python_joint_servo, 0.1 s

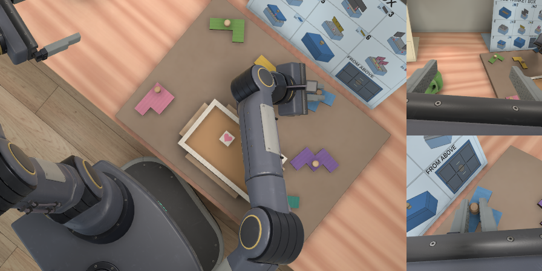R joints -31 70 16 64 96 -74 110, 623 64 88, 61 -40 -68, -55 -84 0, 15. L joints 86 -13 -5 117 66 82 63, 256 484 286, 92 -9 -39, -5 -99 10, 110. Torso joints 460. Camera 304 83 1384, 4 4 -100, 81 -58 1
right.servo_j([-0.533, 1.230, 0.285, 1.109, 1.668, -1.290, 1.913])
right.gripper.move(0.015)
left.servo_j([1.498, -0.232, -0.093, 2.037, 1.159, 1.438, 1.095])
left.gripper.move(0.110)
torso.move(0.460)

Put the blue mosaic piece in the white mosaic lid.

right.servo_j([-0.501, 1.094, 0.299, 1.388, 1.561, -1.121, 1.919])
right.gripper.move(0.009)
left.servo_j([1.498, -0.232, -0.093, 2.037, 1.159, 1.437, 1.095])
